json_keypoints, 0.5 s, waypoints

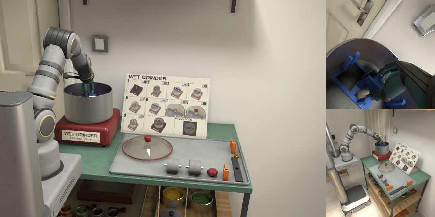R 600 4 990, 0 0 -100, 100 0 0, 35, tips 13 15 105, 21 62 106, 5 62 105. Base. Camera -783 -438 1506, 93 6 -37, 8 -100 4
{"arm": {"points": [600.1, 3.0, 1110.4, 572.9, 3.6, 990.3, 627.6, 3.4, 990.4], "thumb": [12.8, 14.6, 104.6], "index": [20.7, 61.8, 105.6], "middle": [5.0, 62.1, 105.5]}, "base": [0.0, 0.0, 0.000]}

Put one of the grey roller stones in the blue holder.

{"arm": {"points": [600.5, 3.0, 1110.7, 558.1, 3.6, 990.7, 643.4, 3.4, 990.8], "thumb": [12.8, -0.4, 104.6], "index": [19.7, 77.8, 105.6], "middle": [5.0, 78.1, 105.5]}, "base": [0.0, 0.1, 0.000]}
